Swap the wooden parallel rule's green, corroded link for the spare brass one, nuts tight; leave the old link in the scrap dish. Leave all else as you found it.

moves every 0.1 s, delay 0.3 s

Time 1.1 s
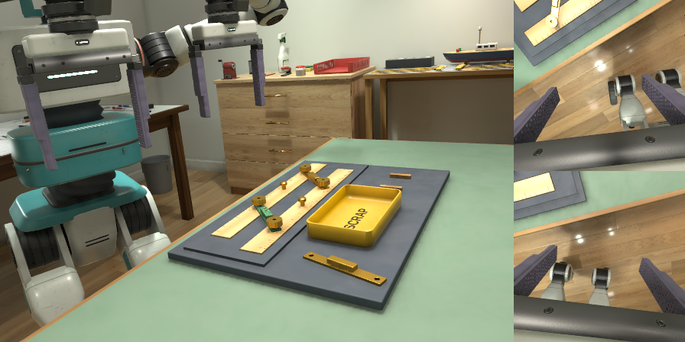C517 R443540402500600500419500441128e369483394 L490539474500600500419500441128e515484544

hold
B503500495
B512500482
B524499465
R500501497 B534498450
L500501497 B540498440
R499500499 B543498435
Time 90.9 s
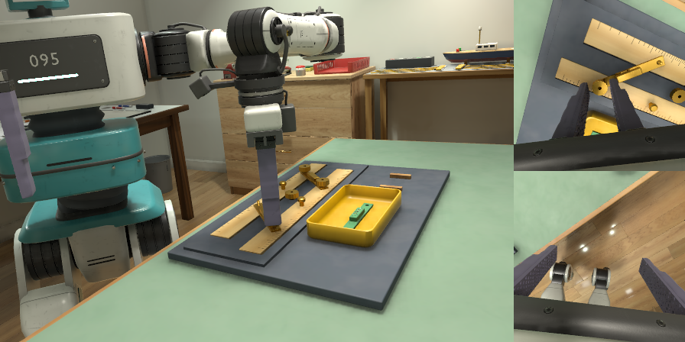C517 R418540359500600500404500472128e346483377 L504569398500600500490500599032e536506466

L500501500500442501500
L500500500500442501500
L500500500500442500500e500497501
L500500500501441500500
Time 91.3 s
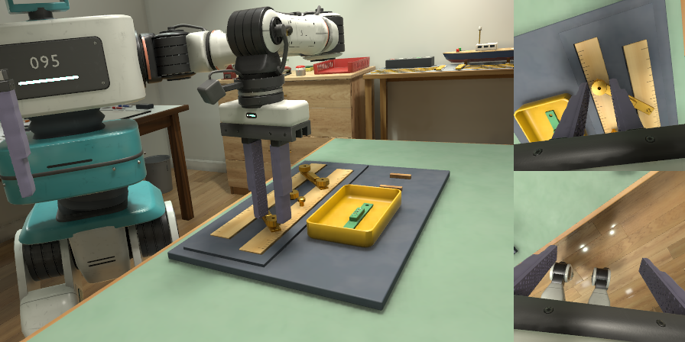C517 R418540359500600500404500472128e346483377 L504569398500600500417500555032e536506466

L500500500500441500500
L500500500500442500500
L500500500500442500500
L500500500500442500500e500496501
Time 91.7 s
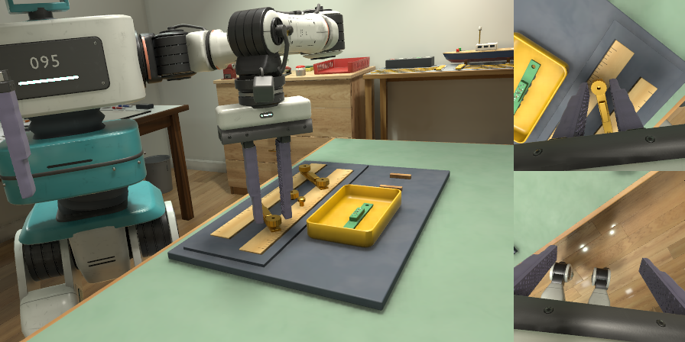C517 R418540359500600500404500472128e346483377 L504569398500600500405500470032e536505466

L500500500500442500500
L500500500500442500500
L500502500500441500500
L500504500500445500468
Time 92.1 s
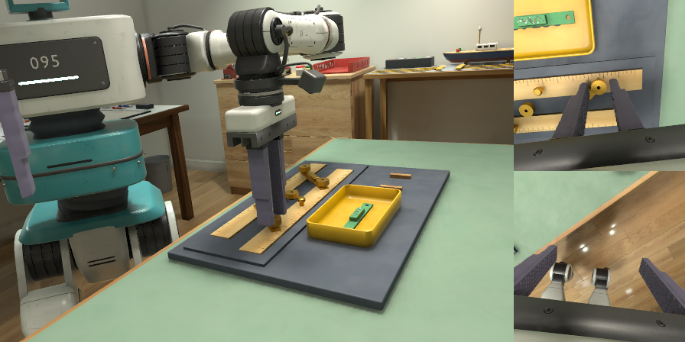C517 R418540359500600500404500472128e346483377 L504569398500600500462500407032e536505466

L500503500500466500500
hold
hold
hold
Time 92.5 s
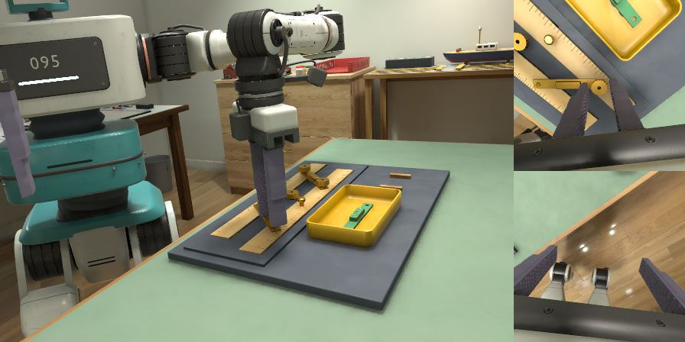C517 R418540359500600500404500472128e346483377 L504570398500600500546500411032e536505466

hold
L500500500500524500500e501497503
L500500500500549501500
L500500500500558500500
L500500500499558500500
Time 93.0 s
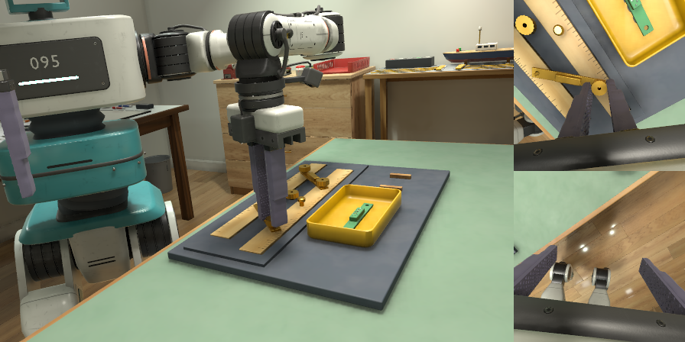C517 R418540359500600500404500472128e346483377 L504570398500600500554500416023e536506466

L500500500500558500500e500499501
L500500500500559500500
L500500500500559500500
L500500500500558500500
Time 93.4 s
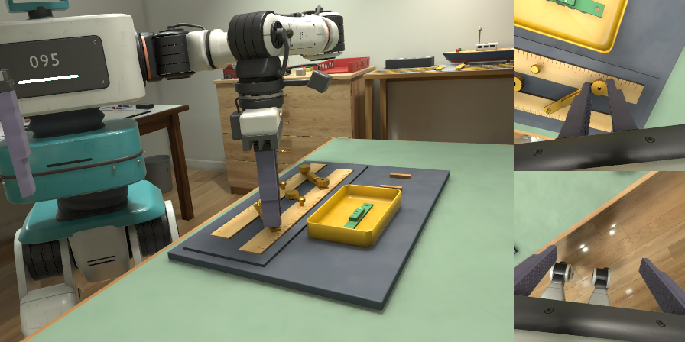C517 R418540359500600500404500472128e346483377 L504570398500600500478500402023e536506466

L500500500500558500500e500499500
L500500500500559500500
L500500500500559500500
L500500500500559500500
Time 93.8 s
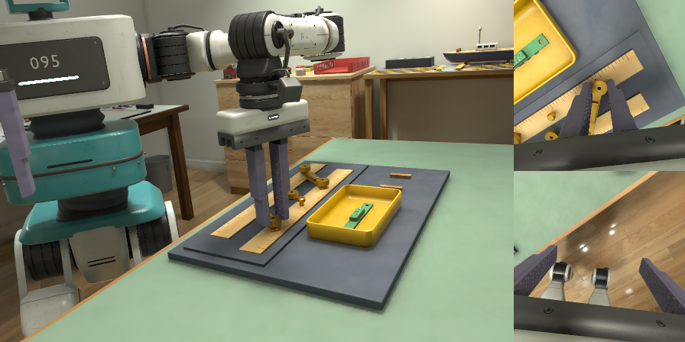C517 R418540359500600500404500472128e346483377 L504570398500600500411500455023e536506466

L500500499500558500500e500498501
L500500499500558500500
L500500499500559500500
L500500499500559501500
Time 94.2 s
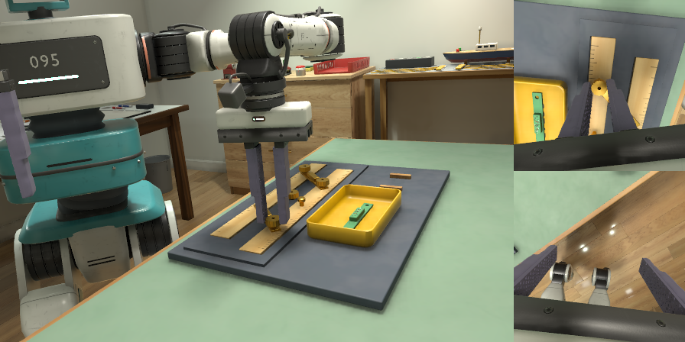C517 R418540359500600500404500472128e346483377 L505570398500600500409500541023e536506466

L500500499500558501500e500498501
L500500499499558500500
L499500499499559500500
L499500499500559500500
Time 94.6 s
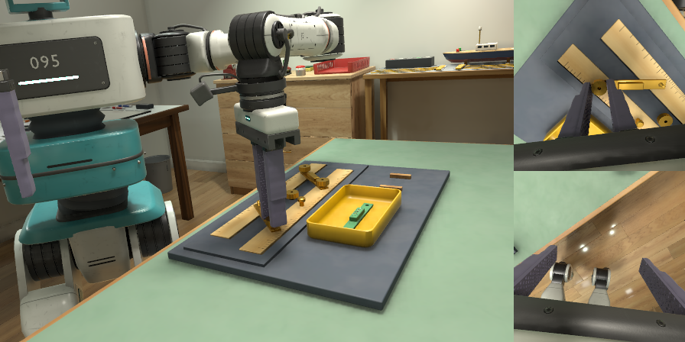C517 R418540359500600500404500472128e346483377 L505570398500600500474500597023e536506466

L499500500500558500500
L499500500500558500500e500498501
L499500500500559501500
L499500500500555501510
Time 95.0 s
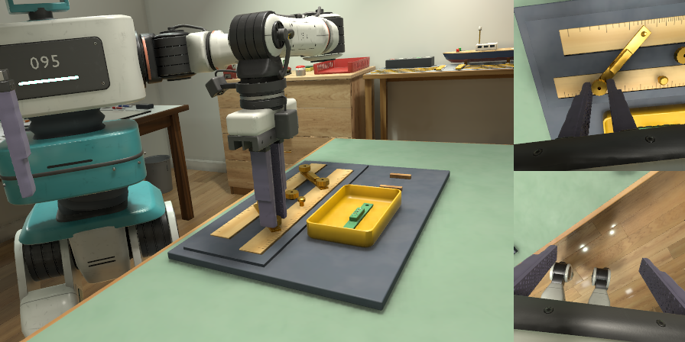C517 R418540359500600500404500472128e346483377 L505570398500600500558500581023e536506466

L499500500500534500509
L500500500500512500500
hold
hold
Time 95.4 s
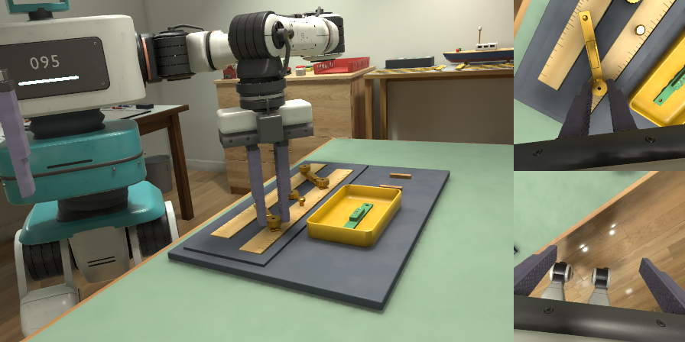C517 R418540359500600500404500472128e346483377 L504570398500600500600500509023e536506466

hold
L500500500500496500500
L500498500500475500500
L500497501500453500500e500497501
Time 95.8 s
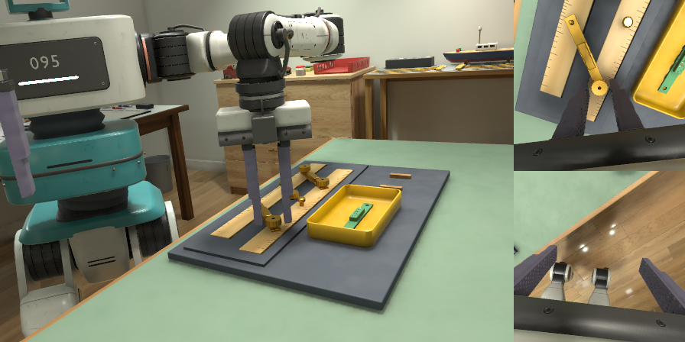C517 R418540359500600500404500472128e346483377 L504570398500600500600500498032e536507466

L500498501500444500500
L500499500500442500500
L500500500500441500500
L500500500500441500500e500498501
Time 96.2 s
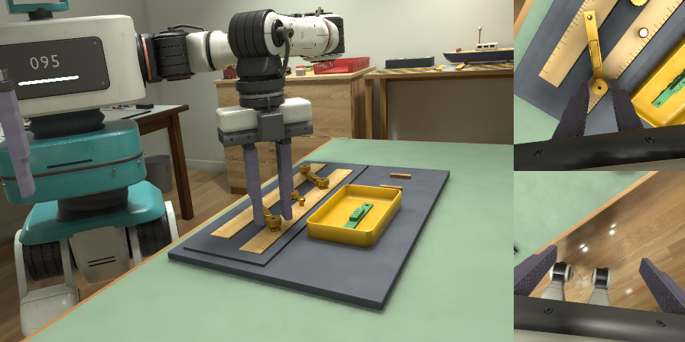C517 R418540359500600500404500472128e346483377 L504570398500600500594500534032e536506466

L500500500500442500500
L500500500500442500500
L500500500500442500500
L500500500500442500500e499497498
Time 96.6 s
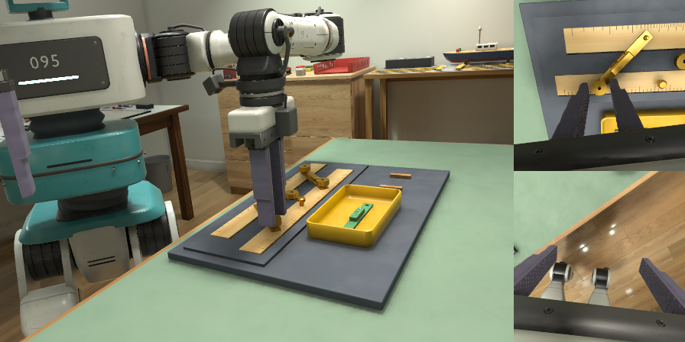C517 R418540359500600500404500472128e346483377 L504569398500600500533500594032e536506466

L500500500501441500500
L500499500500441500500
L500500500500442500500
L500500500500442500500e500499500
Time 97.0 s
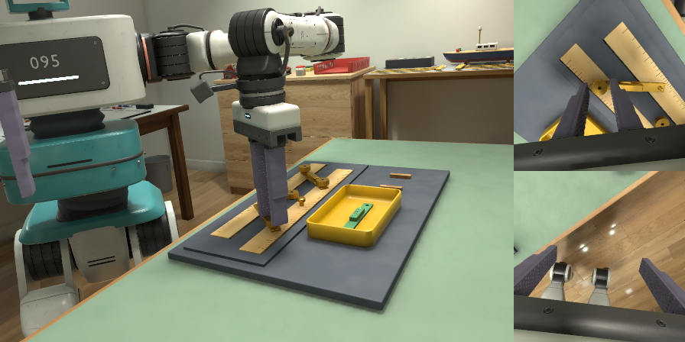C517 R418540359500600500404500472128e346483377 L504569398500600500449500586032e536506467

L500500500500442501500
L500500500500442501500
L500500500500441500500e499497498
L500500500501441500500
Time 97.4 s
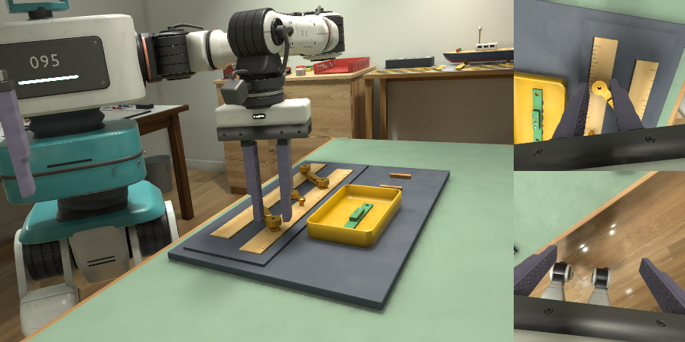C517 R418540359500600500404500472128e346483377 L504569398500600500401500515032e536506466

L499500500500442500500
L500501500500442500500
L500500500500441500500e500498501
L500500500500441500500
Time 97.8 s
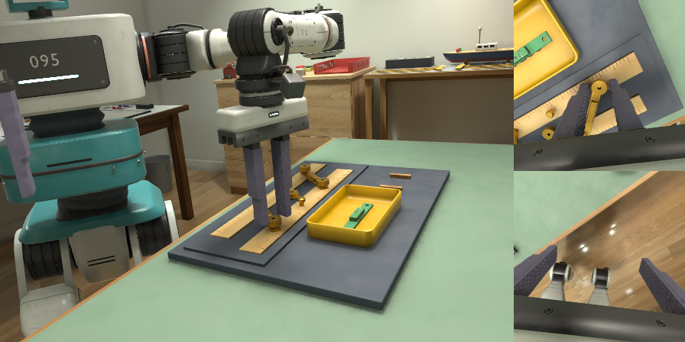C517 R418540359500600500404500472128e346483377 L504569398500600500426500433032e536505466

L500501500500442500500
L500503500500446500468
L500503500500466500500
hold
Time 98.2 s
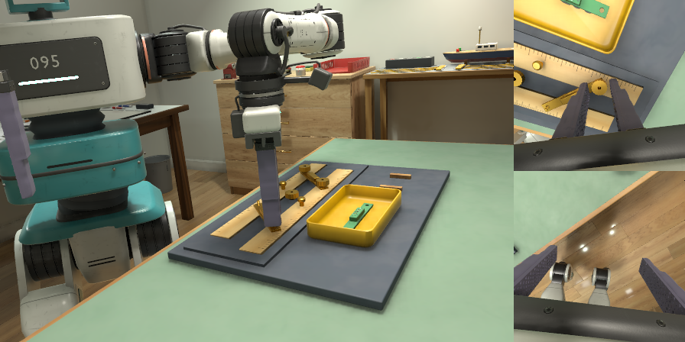C517 R418540359500600500404500472128e346483377 L504569398500600500505500400032e536505466

hold
L500500500500500500500
hold
hold
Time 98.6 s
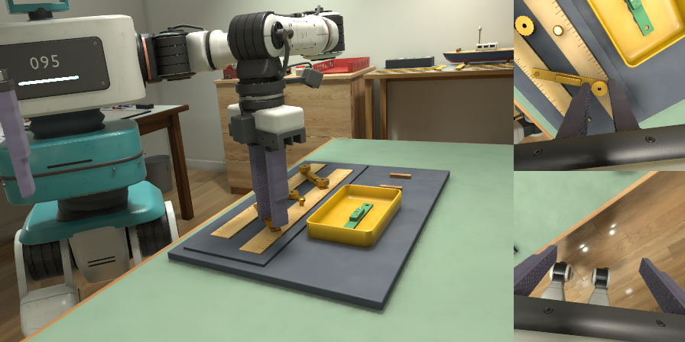C517 R418540359500600500404500472128e346483377 L504570398500600500554500416024e536506466

hold
L500500500500525500500e500496501
L500500500499549500500
L500500500500557500500
L500500500500558500500
L500500500500559500500
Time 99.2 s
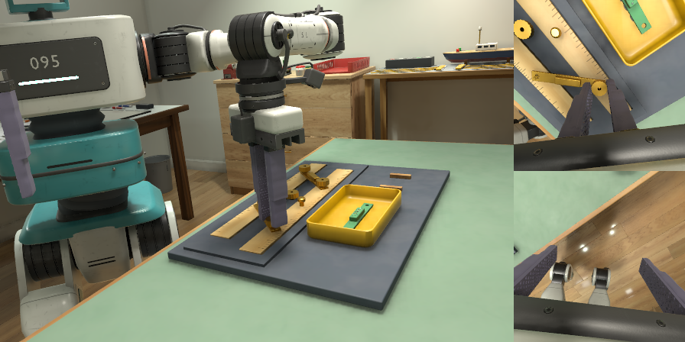C517 R418540359500600500404500472128e346483377 L504570398500600500541500409023e536505466

L500500500500559500500e500499500
L500500499500558500500
L500500499500558500500
L500500499500559500500e500500500
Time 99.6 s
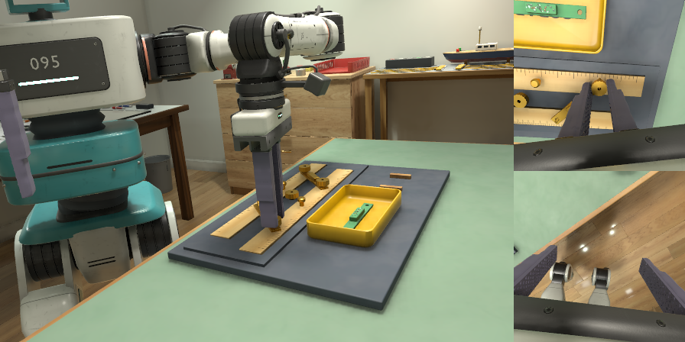C517 R418540359500600500404500472128e346483377 L504570398500600500457500410023e536506466

L500500499499559500500
L500500499499558500500
L500500499500558500500
L500500499500559500500e500499500
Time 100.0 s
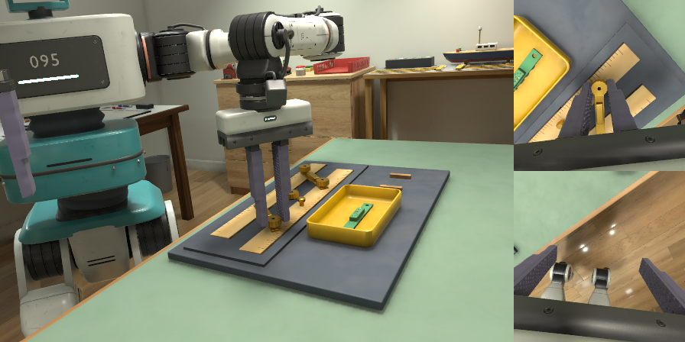C517 R418540359500600500404500472128e346483377 L504570398500600500403500476023e536506466

L499500499500559500500
L499500499499559500500
L499500499499559501500e500500502
L499500499500558501500
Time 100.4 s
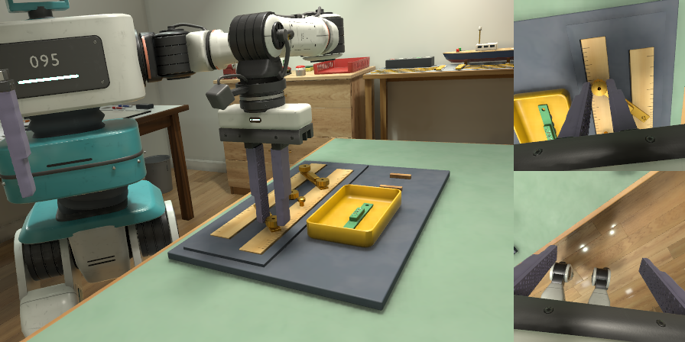C517 R418540359500600500404500472128e346483377 L505570398500600500420500560023e536506466

L499500500500558500500
L499500500500559500500
L499500500500559500500e500499501
L499500500500558500500
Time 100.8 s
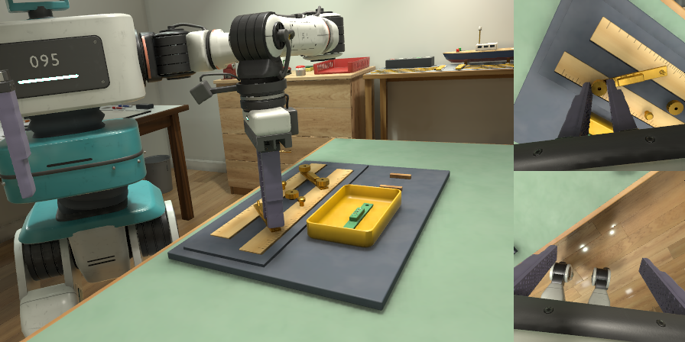C517 R418540359500600500404500472128e346483377 L505570398500600500496500600023e536506466

L499500500500558501500
L499500500500559501500e500500501
L499500500500555500510
L499500500500534500509
